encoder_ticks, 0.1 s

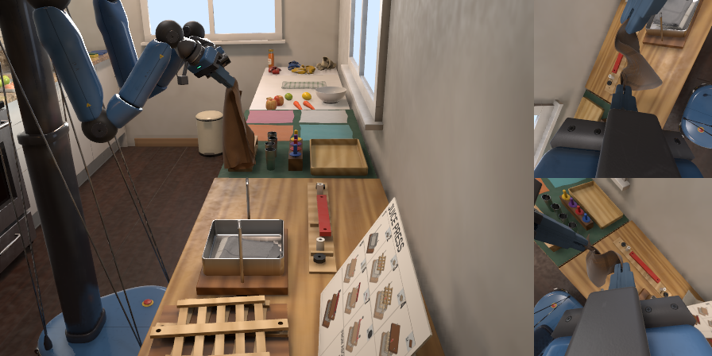R joints -17 5 139 8 -96 -39, 499 -53 413, 66 35 -67, 71 -58 40, 2. L joints -12 2 135 20 -95 -65, 491 52 379, 55 -46 -69, -83 -20 -52, 2. Torso joints 842. Base. Camera 649 -1468 709, -3 92 -40, 100 2 -3
1851,2104,3628,2140,954,1606,2,1914,2075,3584,2276,971,1307,2,842,0,0,2048

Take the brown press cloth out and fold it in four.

1814,2138,3614,2060,924,1702,0,1938,2080,3559,2330,981,1324,0,842,0,0,2048
